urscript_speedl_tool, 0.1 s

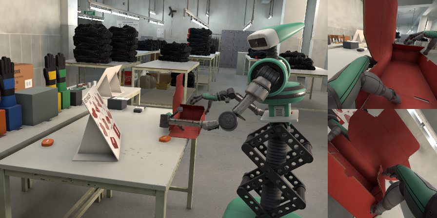R 245 430 2055, -53 83 20, -84 -54 -2, 96, tips 15 -11 122, 22 98 126, 4 106 125, -12 106 122, -28 103 103. L 98 497 1877, 54 61 58, 42 41 -81, 96, tips 31 14 122, 20 -99 126, 4 -106 125, -13 -107 122, -29 -104 102. Base. Camera 1305, 1 21 98, 100 -5 0

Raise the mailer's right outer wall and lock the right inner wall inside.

speedl(in_tool([0.012, 0.011, 0.035, 0.56, -0.07, -0.16]), a=5) # right
rq_move(1) # right
set_thumb([0.000, 0.000, 0.000]) # right
set_index([0.000, 0.000, 0.000]) # right
set_middle([0.000, 0.000, 0.000]) # right
set_ring([0.000, 0.000, 0.000]) # right
set_little([0.000, 0.000, 0.000]) # right
speedl(in_tool([0.000, 0.000, 0.000, 0.00, 0.00, 0.00]), a=5) # left
rq_move(0) # left
set_thumb([0.000, 0.000, 0.000]) # left
set_index([0.000, 0.000, 0.000]) # left
set_middle([0.000, 0.000, 0.000]) # left
set_ring([0.000, 0.000, 0.000]) # left
set_little([0.000, 0.000, 0.000]) # left
set_base([0.000, 0.000, 0.00])
